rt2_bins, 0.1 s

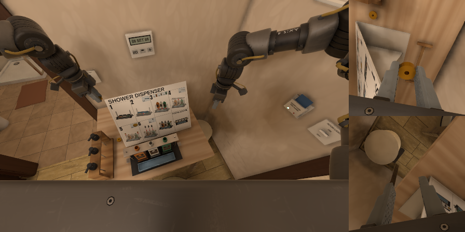R 525 -215 1011, 0 0 -100, -94 35 0, 36. L 524 372 1059, 6 -15 -99, 95 32 1, 24. Base. Head 0 56. Camera 121 0 1497, 56 0 -83, 0 -100 0

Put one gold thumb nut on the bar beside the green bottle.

0 128 128 128 128 128 128 172 122 113 135 128 128 128 254 128 128 128 128 128
